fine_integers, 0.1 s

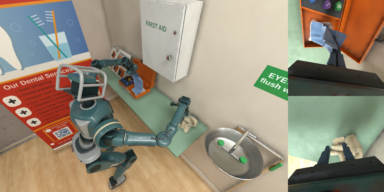R 569 -329 75, 0 0 -100, 84 55 0, 39. L 534 213 218, 49 0 -87, 87 0 49, 2. Base. Camera -4 -684 935, 41 60 -69, 81 -59 -4
56850,-32861,7533,14892,27640,-51,3919,53444,21273,21768,19273,19388,5113,211,0,0,0

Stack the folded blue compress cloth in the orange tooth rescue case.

56888,-32848,7528,14893,27642,-53,3919,54711,21322,20646,19049,19170,5399,36,-11,10,5
